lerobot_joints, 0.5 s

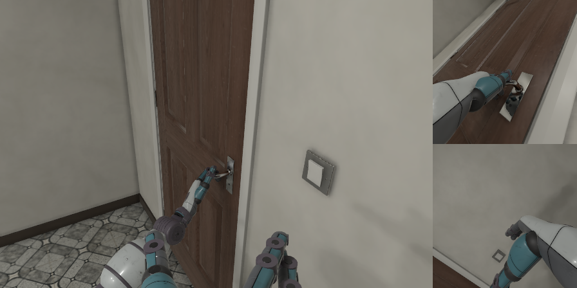R joints 144 40 -72 141 -141 89 -12, 578 44 1403, 59 80 -10, 81 -59 4, 119, tips 21 -14 152, 30 130 154, 6 130 155. L joints 61 24 14 69 28 -2 46, 973 625 948, 98 -19 -11, -22 -83 -51, 0, tips 83 -118 99, 33 -101 130, 7 -105 137. Torso joints 374. Camera 438 -176 1685, 46 74 -49, 86 -51 3
{"right_j1.pos": 143.7, "right_j2.pos": 40.5, "right_j3.pos": -71.9, "right_j4.pos": 140.5, "right_j5.pos": -140.6, "right_j6.pos": 88.8, "right_j7.pos": -12.0, "right_grip.pos": 100, "right_thumb_x.pos": 21.3, "right_thumb_y.pos": -13.5, "right_thumb_z.pos": 151.9, "right_index_x.pos": 30.0, "right_index_y.pos": 129.5, "right_index_z.pos": 153.6, "right_middle_x.pos": 5.7, "right_middle_y.pos": 130.2, "right_middle_z.pos": 154.5, "left_j1.pos": 61.4, "left_j2.pos": 24.1, "left_j3.pos": 14.2, "left_j4.pos": 69.3, "left_j5.pos": 28.3, "left_j6.pos": -2.0, "left_j7.pos": 45.8, "left_grip.pos": 0, "left_thumb_x.pos": 83.1, "left_thumb_y.pos": -117.8, "left_thumb_z.pos": 98.6, "left_index_x.pos": 33.2, "left_index_y.pos": -100.7, "left_index_z.pos": 129.5, "left_middle_x.pos": 6.7, "left_middle_y.pos": -105.5, "left_middle_z.pos": 136.9, "t1.pos": 374.1}

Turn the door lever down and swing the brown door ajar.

{"right_j1.pos": 143.6, "right_j2.pos": 40.6, "right_j3.pos": -71.9, "right_j4.pos": 140.5, "right_j5.pos": -140.6, "right_j6.pos": 88.7, "right_j7.pos": -12.1, "right_grip.pos": 100, "right_thumb_x.pos": 21.2, "right_thumb_y.pos": -13.5, "right_thumb_z.pos": 151.9, "right_index_x.pos": 30.0, "right_index_y.pos": 129.5, "right_index_z.pos": 153.6, "right_middle_x.pos": 5.7, "right_middle_y.pos": 130.2, "right_middle_z.pos": 154.5, "left_j1.pos": 61.9, "left_j2.pos": 21.3, "left_j3.pos": 17.0, "left_j4.pos": 70.2, "left_j5.pos": 27.5, "left_j6.pos": -3.8, "left_j7.pos": 45.3, "left_grip.pos": 0, "left_thumb_x.pos": 83.1, "left_thumb_y.pos": -117.8, "left_thumb_z.pos": 98.6, "left_index_x.pos": 33.2, "left_index_y.pos": -100.5, "left_index_z.pos": 129.7, "left_middle_x.pos": 7.6, "left_middle_y.pos": -103.5, "left_middle_z.pos": 137.9, "t1.pos": 374.0}
